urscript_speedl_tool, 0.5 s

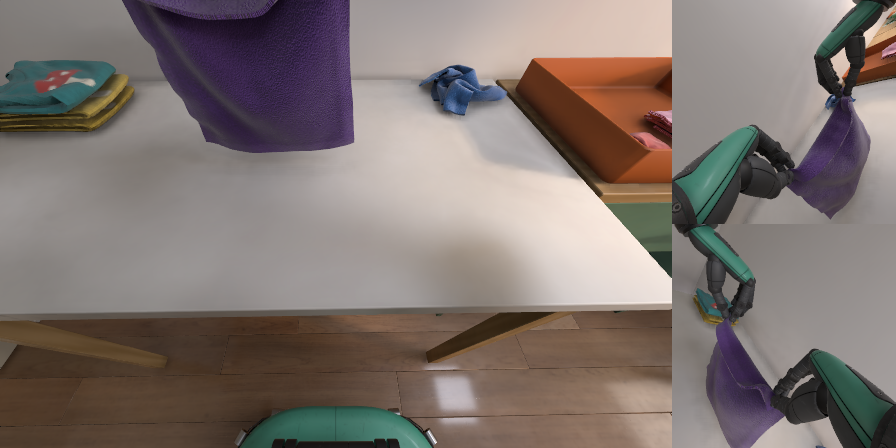R -14 21 320, -18 94 28, -52 -33 78, 1, tips 19 36 125, 21 52 126, 9 52 127, -13 47 122, -28 49 110. L -206 22 319, 19 94 29, -49 35 -80, 0, tips 14 -40 124, 22 -54 126, 5 -54 126, -13 -47 122, -28 -49 109. Base. Head 0 32. Camera 1085, 0 81 59, 100 0 0

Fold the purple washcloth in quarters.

speedl(in_tool([-0.021, 0.013, 0.050, 0.00, 0.00, 0.00]), a=5) # right
rq_move(255) # right
set_thumb([0.000, 0.000, 0.000]) # right
set_index([0.000, 0.000, 0.000]) # right
set_middle([0.000, 0.000, 0.000]) # right
set_ring([0.000, 0.000, 0.000]) # right
set_little([0.000, 0.000, 0.000]) # right
speedl(in_tool([-0.019, -0.013, 0.049, 0.00, 0.00, 0.00]), a=5) # left
rq_move(255) # left
set_thumb([0.000, 0.000, 0.000]) # left
set_index([0.000, 0.000, 0.000]) # left
set_middle([0.000, 0.000, 0.000]) # left
set_ring([0.000, 0.000, 0.000]) # left
set_little([0.000, 0.000, 0.000]) # left
set_base([0.000, 0.000, 0.000])
set_head([0.00, 0.00])
